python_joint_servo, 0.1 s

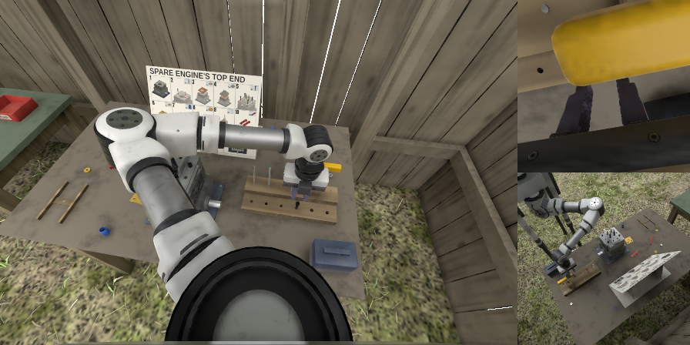R joints -44 93 102 130 95 79 103, 583 -122 107, 0 1 -100, -16 -99 0, 26. Torso joints 662. Base. Head 0 54. Camera 243 0 694, 59 0 -81, 0 -100 0
arm.servo_j([-0.768, 1.630, 1.784, 2.263, 1.659, 1.374, 1.803])
arm.gripper.move(0.026)
torso.move(0.662)
base.move(0.000, 0.000, 0.000)
head.move(0.000, 0.944)

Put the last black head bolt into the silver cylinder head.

arm.servo_j([-0.771, 1.626, 1.794, 2.263, 1.671, 1.368, 1.802])
